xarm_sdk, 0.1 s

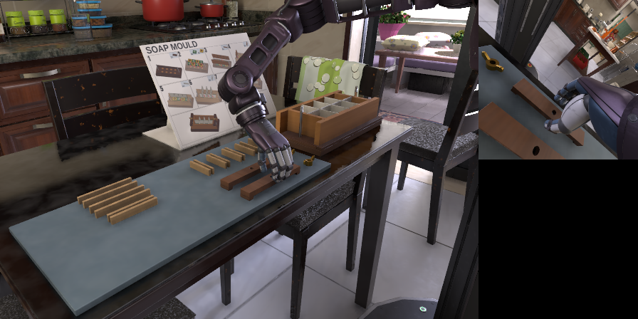R 437 -200 803, 0 0 -100, -52 86 0, 40, tips 12 13 105, 18 66 106, 3 65 105, -10 66 103, -23 68 91. Base. Camera 719 471 1166, -27 -87 -42, -96 30 -1
arm.set_servo_cartesian([436.9, -199.5, 803.3, -180.0, -0.3, -148.9])
arm.set_gripper_position(417)
arm.move_thumb(12.5, 13.4, 104.5)
arm.move_index(17.8, 65.6, 105.5)
arm.move_middle(3.3, 65.4, 105.2)
arm.move_ring(-10.3, 66.1, 102.5)
arm.move_little(-23.0, 67.7, 91.4)
base.move(0.0, 0.0, 0.0)

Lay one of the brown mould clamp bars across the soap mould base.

arm.set_servo_cartesian([436.9, -199.0, 794.2, -180.0, -0.3, -149.0])
arm.set_gripper_position(302)
arm.move_thumb(12.5, 19.2, 104.5)
arm.move_index(17.8, 60.7, 105.5)
arm.move_middle(3.3, 60.6, 105.2)
arm.move_ring(-10.3, 60.3, 102.5)
arm.move_little(-23.0, 61.9, 91.4)
base.move(0.0, -0.1, 0.0)
